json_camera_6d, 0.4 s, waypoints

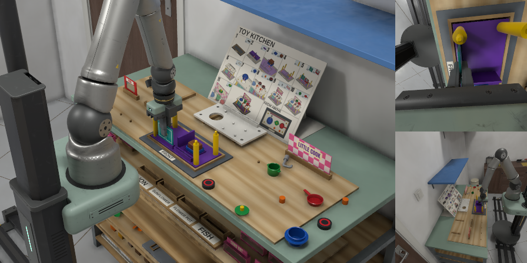R -105 0 1864, 0 83 55, 77 -35 53, 3. Base. Camera 1094, 0 -84 -55
{"arm": {"position": [-0.105, 0.000, 1.864], "rotation": [-0.641, -0.421, 0.642, 0.767, -0.355, 0.534], "gripper": 0.003}, "base": [0.000, 0.000, 0.000]}

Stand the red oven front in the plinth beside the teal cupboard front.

{"arm": {"position": [-0.105, 0.000, 1.864], "rotation": [-0.641, -0.421, 0.642, 0.768, -0.355, 0.534], "gripper": 0.018}, "base": [0.000, 0.000, 0.000]}
